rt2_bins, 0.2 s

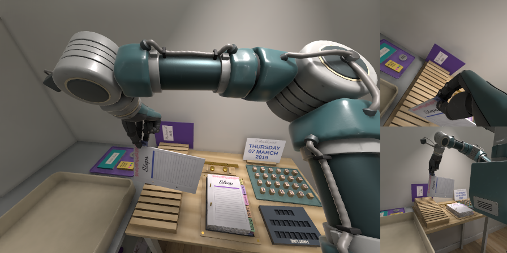R 417 141 346, -8 8 -99, 98 -18 -9, 0, tips 15 39 124, 25 51 126, 7 52 126, -10 42 56, -22 41 51. Base. Camera 140 1 580, 84 0 -55, 0 -100 0

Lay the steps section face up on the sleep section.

0 137 93 113 151 158 102 255 128 128 128 128 128 128 128 128 128 128 128 128 128 128 128 128 128 128
